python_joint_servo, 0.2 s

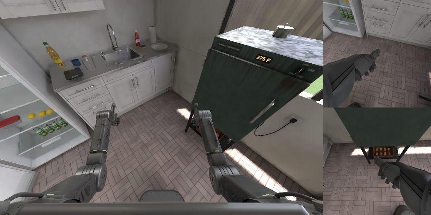R joints 18 6 -4 80 6 -71 93, 588 -201 101, 35 60 -72, 26 -80 -54, 0, tips 54 80 67, 20 68 88, 4 71 93, -11 66 89, -27 57 76. L joints 19 10 6 76 11 -71 81, 587 283 101, 35 -60 -72, -26 -80 54, 0, tips 54 -80 67, 19 -68 88, 4 -70 94, -11 -66 89, -27 -58 76. Torso joints 929. Base. Head 0 49. Camera 134 -1 756, 66 0 -75, 0 -100 0
right.servo_j([0.320, 0.103, -0.067, 1.388, 0.100, -1.248, 1.620])
right.gripper.move(0.000)
right.move_thumb(0.054, 0.080, 0.067)
right.move_index(0.020, 0.068, 0.088)
right.move_middle(0.004, 0.071, 0.093)
right.move_ring(-0.011, 0.066, 0.089)
right.move_little(-0.027, 0.057, 0.076)
left.servo_j([0.333, 0.173, 0.108, 1.330, 0.197, -1.232, 1.418])
left.gripper.move(0.000)
left.move_thumb(0.054, -0.080, 0.067)
left.move_index(0.019, -0.068, 0.088)
left.move_middle(0.004, -0.070, 0.094)
left.move_ring(-0.011, -0.066, 0.089)
left.move_little(-0.027, -0.058, 0.076)
torso.move(0.929)
base.move(0.000, 0.000, 0.000)
head.move(-0.001, 0.849)

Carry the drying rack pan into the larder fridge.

right.servo_j([0.319, 0.101, -0.068, 1.389, 0.098, -1.249, 1.621])
right.move_thumb(0.054, 0.081, 0.066)
right.move_little(-0.027, 0.058, 0.076)
left.servo_j([0.333, 0.174, 0.109, 1.330, 0.199, -1.231, 1.416])
left.move_thumb(0.055, -0.080, 0.067)
left.move_ring(-0.011, -0.065, 0.089)
left.move_little(-0.027, -0.059, 0.077)
base.move(-0.052, -0.038, -0.077)
